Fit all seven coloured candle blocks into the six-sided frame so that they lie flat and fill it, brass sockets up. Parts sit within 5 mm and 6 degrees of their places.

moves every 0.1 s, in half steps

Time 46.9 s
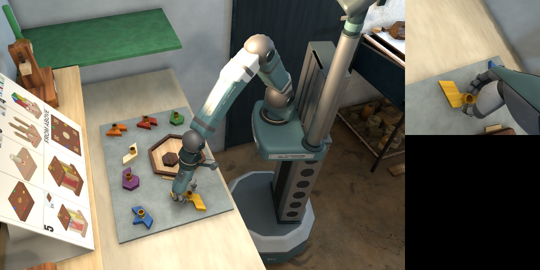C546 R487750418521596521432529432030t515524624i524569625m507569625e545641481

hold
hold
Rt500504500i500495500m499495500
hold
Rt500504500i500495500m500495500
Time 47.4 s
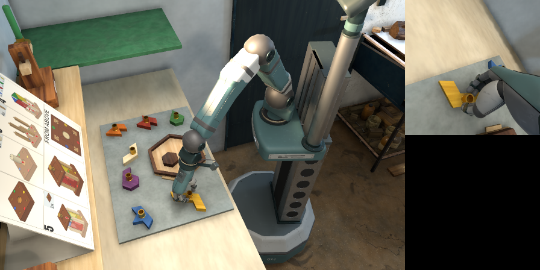C546 R488750418521596520432529432024t515527624i524566625m506566625e545641481

Rt500504500i500495500m500495500
Ri500495500m500495500
Rt500499500i500495500m500500499
Rt500503499i500499499m500499499
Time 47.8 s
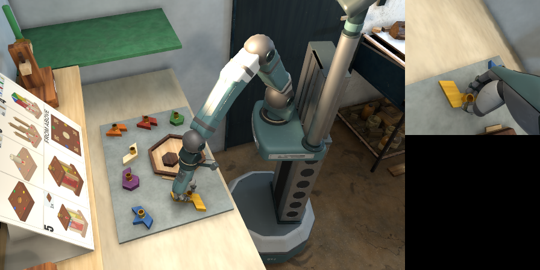C546 R488750418521596520432529432019t515528625i524561626m506563626e545641481

Rt501509498i499498499m500497499
Rt501511498i499498499m500495499
Rt501508498m500496499
R502492502500502498500t500509498i500497499m500495498
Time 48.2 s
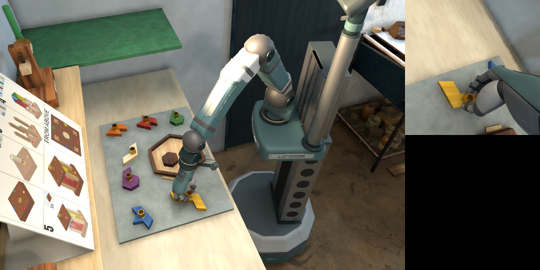C546 R488750418521596520432529432018t515529624i524562625m507563625e545641481

R504474504498506498500
R514458512496520496500t500508498
R527450523490538490500i499495499m499494498
R537452531488548488500t501508498
